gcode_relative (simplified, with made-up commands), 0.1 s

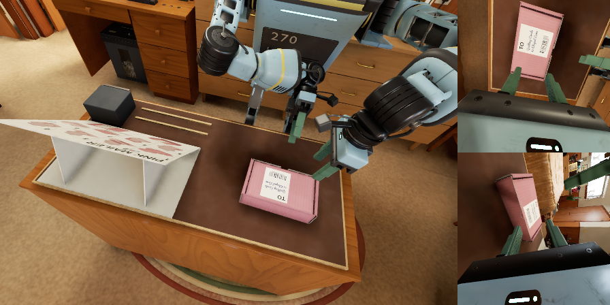R 477 46 138, 92 -3 -40, 40 -2 92, 50. L 609 96 196, 0 -21 -98, -100 3 -1, 50. Base. Camera 945 -75 625, -58 -9 -81, -25 97 7

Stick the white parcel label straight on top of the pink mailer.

M2
